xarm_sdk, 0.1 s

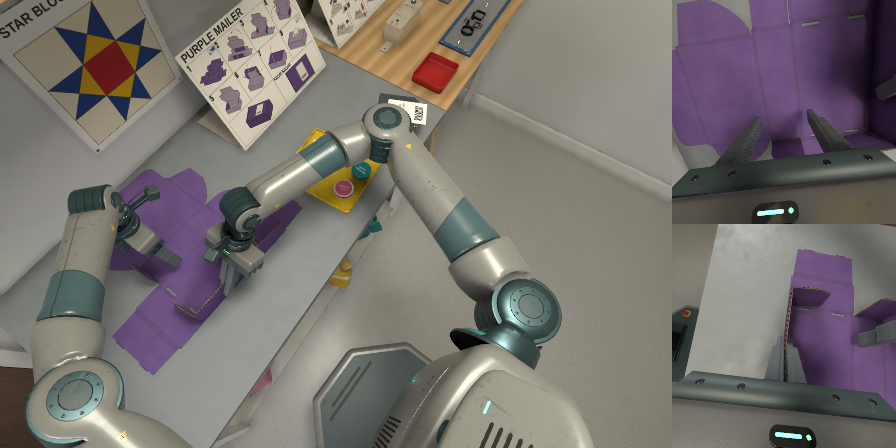R 582 22 41, 0 48 -88, 100 2 1, 3. L 769 53 55, 0 -5 -100, -100 -3 0, 84. Base. Camera 249 42 911, 24 -33 -91, -79 -62 1
right.set_servo_cartesian([581.9, 22.4, 41.2, 179.3, -28.7, 91.2])
right.set_gripper_position(18)
left.set_servo_cartesian([768.6, 53.4, 54.7, 179.9, -3.0, -88.0])
left.set_gripper_position(561)
base.move(0.0, 0.0, 0.0)

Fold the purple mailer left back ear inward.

right.set_servo_cartesian([581.8, 22.5, 40.4, 179.7, -28.4, 91.0])
right.set_gripper_position(0)
left.set_servo_cartesian([770.4, 79.4, 50.5, 180.2, -0.7, -88.6])
left.set_gripper_position(565)
base.move(0.0, -0.2, 0.0)
